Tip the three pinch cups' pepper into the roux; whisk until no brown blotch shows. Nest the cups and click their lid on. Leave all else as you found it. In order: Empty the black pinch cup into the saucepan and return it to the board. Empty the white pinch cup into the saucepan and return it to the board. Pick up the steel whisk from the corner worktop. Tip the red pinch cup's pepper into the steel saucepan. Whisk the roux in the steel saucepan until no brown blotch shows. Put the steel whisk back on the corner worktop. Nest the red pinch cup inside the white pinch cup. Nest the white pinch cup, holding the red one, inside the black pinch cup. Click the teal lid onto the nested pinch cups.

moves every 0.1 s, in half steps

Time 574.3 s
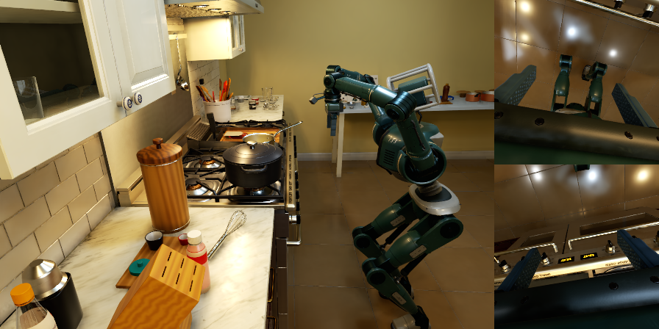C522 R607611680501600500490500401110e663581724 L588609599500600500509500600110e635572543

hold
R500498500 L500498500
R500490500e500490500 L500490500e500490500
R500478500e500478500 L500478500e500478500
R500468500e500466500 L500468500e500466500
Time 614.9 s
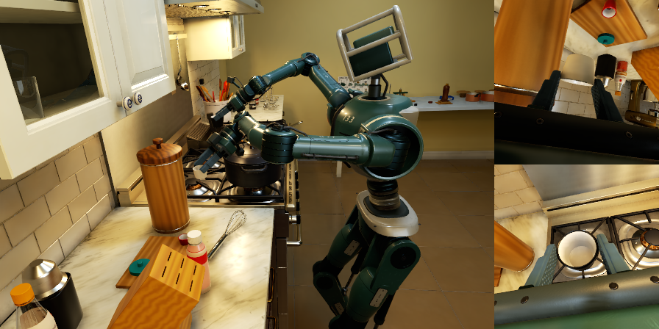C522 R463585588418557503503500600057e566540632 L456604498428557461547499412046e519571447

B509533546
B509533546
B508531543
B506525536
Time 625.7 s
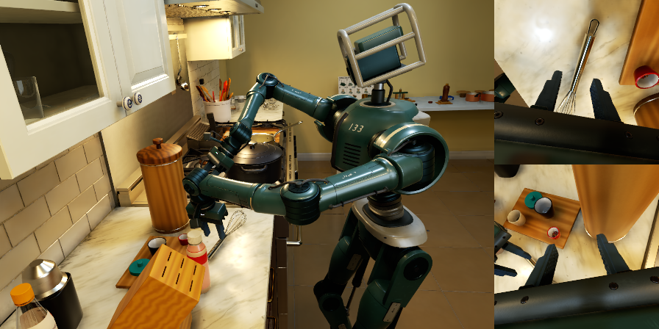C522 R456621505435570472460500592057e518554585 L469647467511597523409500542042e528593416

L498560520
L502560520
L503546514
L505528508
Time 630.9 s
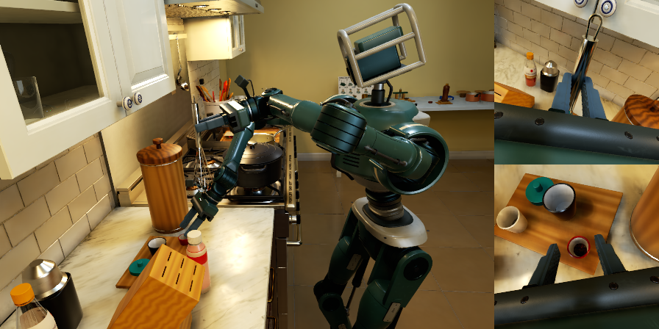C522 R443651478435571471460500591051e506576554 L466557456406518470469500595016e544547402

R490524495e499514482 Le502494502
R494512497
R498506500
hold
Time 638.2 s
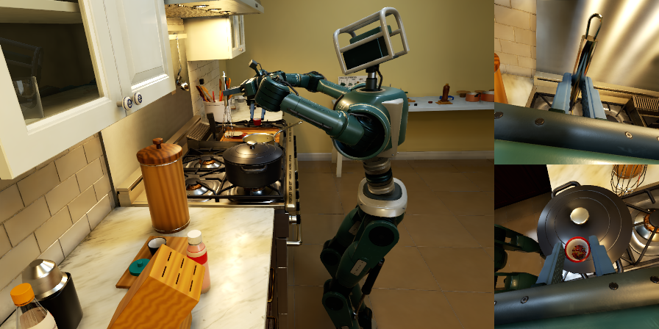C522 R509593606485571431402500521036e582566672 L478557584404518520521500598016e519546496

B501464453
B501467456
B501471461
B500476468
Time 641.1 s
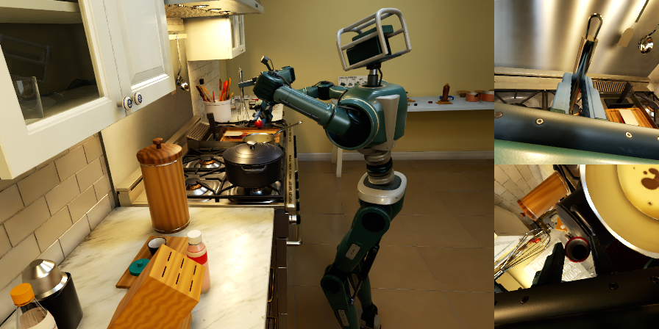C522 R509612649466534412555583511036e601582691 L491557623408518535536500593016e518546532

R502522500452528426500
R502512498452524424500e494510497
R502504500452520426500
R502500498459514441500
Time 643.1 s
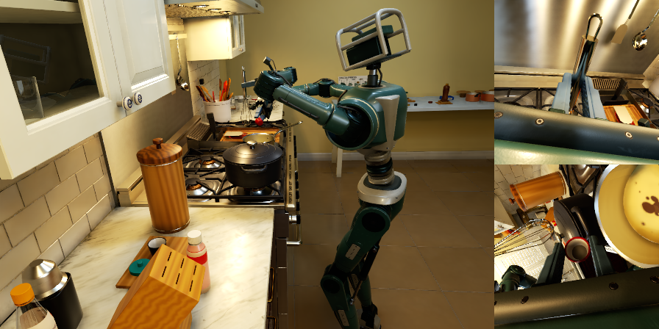C522 R509607653465544418517590541036e603577692 L496559631409518538539500592016e519546540

R514454593560480569500 L553554588500512500500
R517462607557484559500e546468520 L551564584500512500500
R518470615559486553500 L546572574502510500500
R518476615562484547500 L539576563502508500500
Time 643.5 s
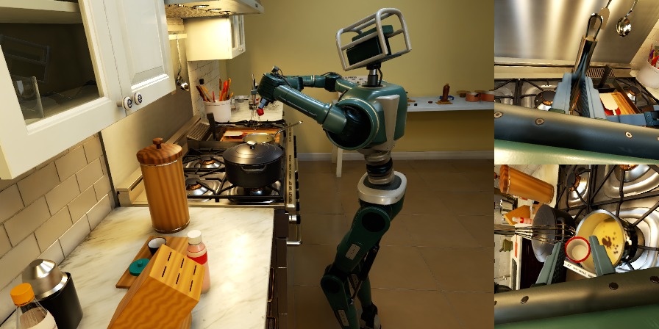C522 R512598674451557434474562574036e612571696 L506571648412518545546500589016e521551557

R519484611568474547500 L525586540500506500500e510530547
R516492599572466542500 L511588515e508520529
R510498567561464533500 L500574500e503516516
R505500534544470520500 L500554498e505508514
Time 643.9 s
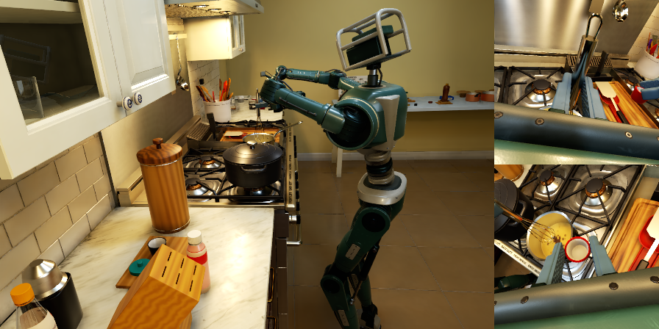C522 R515596694444568452444512582036e617569697 L509589653414517547548500588016e523556564

R501500512525480510500 L500530498e505500508
hold
R502500500502498502500
hold
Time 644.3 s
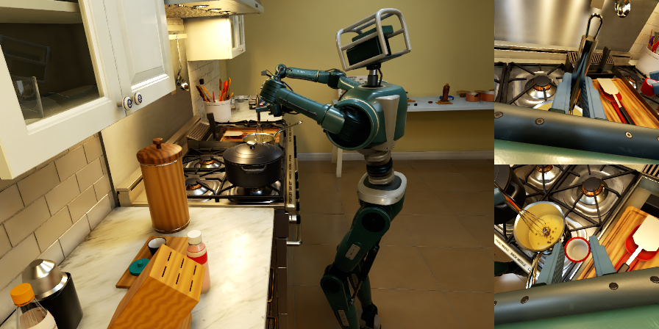C522 R515596695445571455437500578036e616568697 L509592653414518547548500588016e524556565

hold
L491504491
L482512481
L490522477
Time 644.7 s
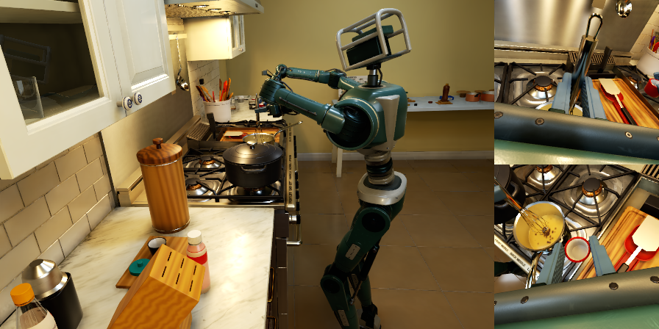C522 R516596696445571456437500578036e617568697 L507593651414518547548500588016e523556563

L506528479
R500500500 L525532488e507500513
L534532499e518494529
L538526517e525498540
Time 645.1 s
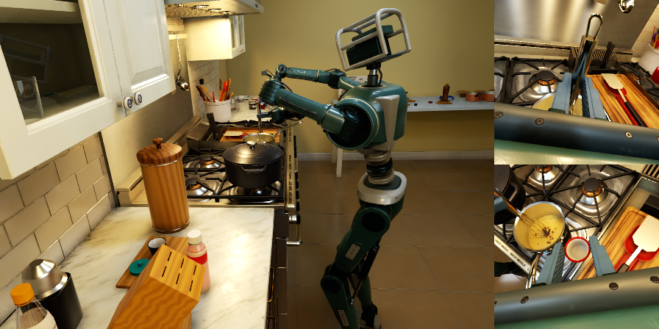C522 R515596695445571455437500578036e617568697 L511600648414518547548500588016e524557565

R500500500 L529518534
L508510550
L489504555
L461500541
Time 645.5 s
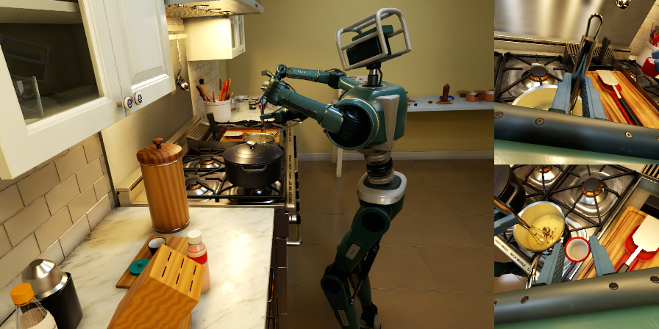C522 R515596695445571456437500578036e617568697 L513602658413518547547500588016e528559573

L442500521
L437500489
L443498467
L463498447
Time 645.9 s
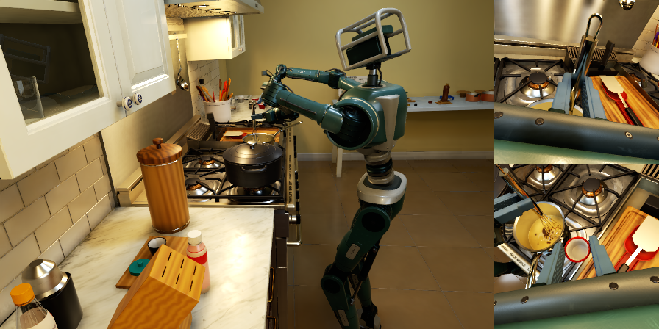C522 R515596695445571455437500578036e616568697 L501602657414518547548500588016e525560569

L487498437
L517498438
L538498449
L558500469
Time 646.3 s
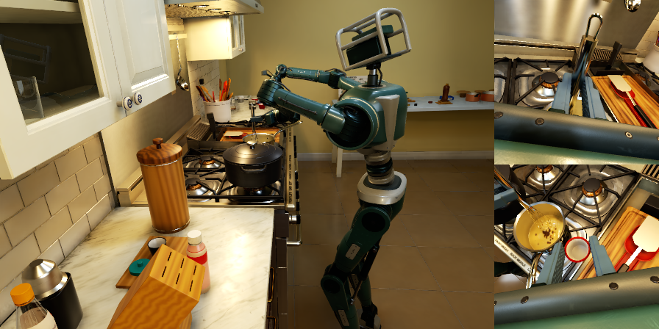C522 R515596695445571455437500578036e616568697 L503602645414518547548500588016e521556560

L564498495
L562498523
L550500544e541490557
L527502560e543492555
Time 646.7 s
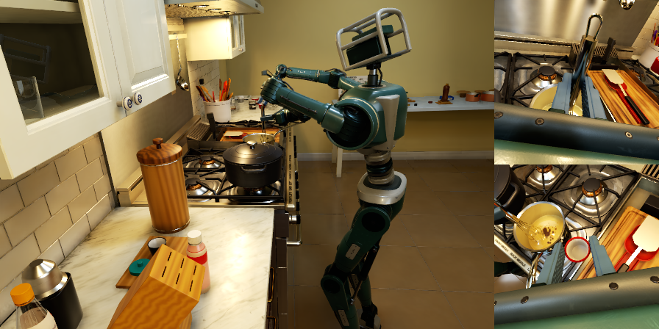C522 R515596695445571456437500578036e617568697 L515602648413518547548500588016e526555568

L501500566
L471502557
L451500542
L437500515
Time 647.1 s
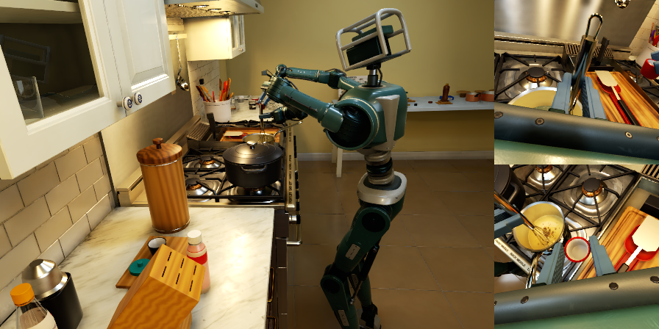C522 R515596695445571456437500578036e616568697 L511602660413518547547500588016e530557574

L435500491
L445500466
L462498447
L487498437
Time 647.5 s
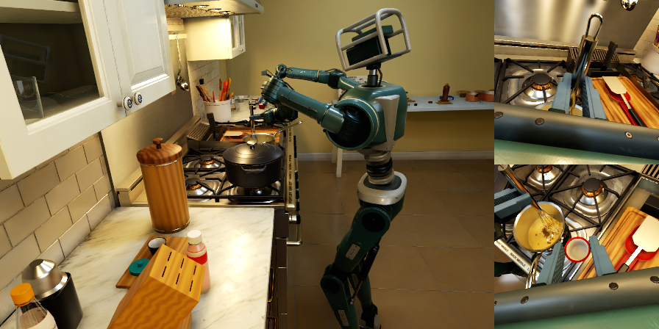C522 R515596695445571455437500578036e616568697 L500602654414518547548500588016e525556567

L513498437
L540500451
L555498467
L564500497
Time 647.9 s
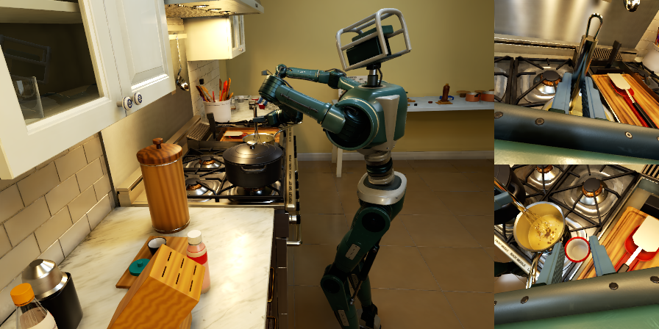C522 R515596695445571455437500578036e616568697 L506602643414518547548500588016e523553562

L562500521
L548500544
L527500560
L497500564
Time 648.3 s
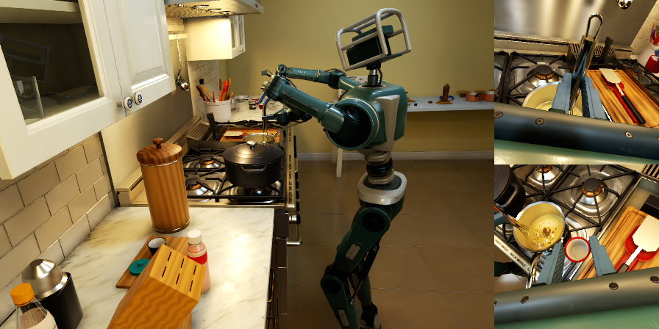C522 R516596695445571456437500578036e616568697 L516602651413518547547500588016e529555571

L473500558
L451500540
L437500517
L435500489
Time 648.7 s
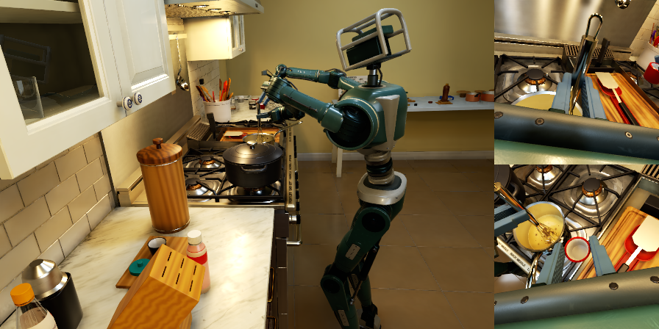C522 R515596695445571456437500578036e616568697 L507602660413518547548500588016e529557574

L443500467
L463498447
L487498437
L515498439
